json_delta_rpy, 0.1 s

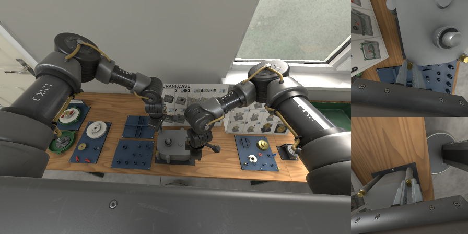R 333 -73 115, 0 0 -100, -100 2 0, 12. L 462 109 115, 0 0 -100, -93 36 0, 12. Base. Head 3 56. Camera 122 3 748, 56 3 -83, 5 -100 0

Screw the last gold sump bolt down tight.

{"right": {"rotation": {"roll": 0.0, "pitch": 0.0, "yaw": -4.4}, "grip": 0.00}, "left": {"rotation": {"roll": -0.1, "pitch": 0.0, "yaw": -4.3}, "grip": 0.00}}
